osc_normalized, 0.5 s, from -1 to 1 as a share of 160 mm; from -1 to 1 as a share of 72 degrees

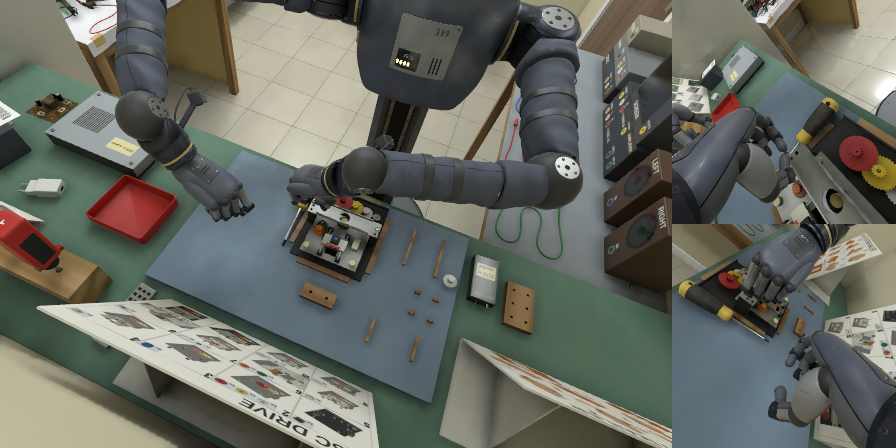R 520 -284 110, 0 0 -100, 15 99 0, 17, tips 17 25 107, 17 70 108, 6 43 74, -10 40 66, -21 39 60. L 434 -135 86, 1 0 -100, 36 93 1, 0, tips 18 -35 107, 19 -54 108, 7 -45 63, -10 -43 56, -22 -42 51. Camera 869 -32 708, -54 -6 -84, -26 96 10

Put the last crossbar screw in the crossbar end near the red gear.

[0.000, 0.000, 0.000, 0.000, 0.000, 0.000, 0.65, 0.000, 0.000, 0.000, 0.000, 0.000, 0.000, 0.000, 0.000, 0.000, 0.000, 0.000, 0.000, 0.000, 0.000, 0.000, -0.033, -0.010, -0.057, 0.001, -0.001, -0.009, 0.99, -0.001, 0.018, 0.009, -0.004, -0.019, 0.011, 0.000, 0.003, 0.007, 0.000, 0.007, 0.005, 0.000, 0.000, 0.000]
